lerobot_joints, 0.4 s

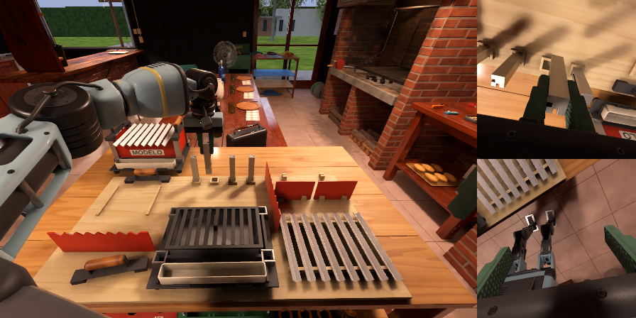R joints -12 137 43 113 -46 83 -133, 350 -253 334, 0 0 -100, 0 -100 0, 110. L joints 114 28 -109 56 -74 88 43, 600 284 185, 1 1 -100, -32 95 1, 20. Torso joints 512. Base. Head 17 34. Camera 104 26 526, 79 24 -56, 29 -96 0
{"right_j1.pos": -12.4, "right_j2.pos": 137.2, "right_j3.pos": 42.8, "right_j4.pos": 113.0, "right_j5.pos": -45.8, "right_j6.pos": 83.2, "right_j7.pos": -133.2, "right_grip.pos": 100, "left_j1.pos": 113.8, "left_j2.pos": 28.3, "left_j3.pos": -108.7, "left_j4.pos": 55.6, "left_j5.pos": -73.5, "left_j6.pos": 88.0, "left_j7.pos": 43.3, "left_grip.pos": 18, "t1.pos": 512.3, "forward.pos": 0.0, "left.pos": 0.0, "turn_left.pos": 0.0, "pan.pos": 16.9, "tilt.pos": 34.4}

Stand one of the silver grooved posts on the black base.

{"right_j1.pos": -12.4, "right_j2.pos": 137.2, "right_j3.pos": 42.7, "right_j4.pos": 113.0, "right_j5.pos": -45.8, "right_j6.pos": 83.2, "right_j7.pos": -133.2, "right_grip.pos": 100, "left_j1.pos": 120.1, "left_j2.pos": 43.1, "left_j3.pos": -108.6, "left_j4.pos": 86.7, "left_j5.pos": -74.8, "left_j6.pos": 87.7, "left_j7.pos": 58.6, "left_grip.pos": 0, "t1.pos": 512.2, "forward.pos": 0.0, "left.pos": 0.0, "turn_left.pos": 0.0, "pan.pos": 16.9, "tilt.pos": 34.4}
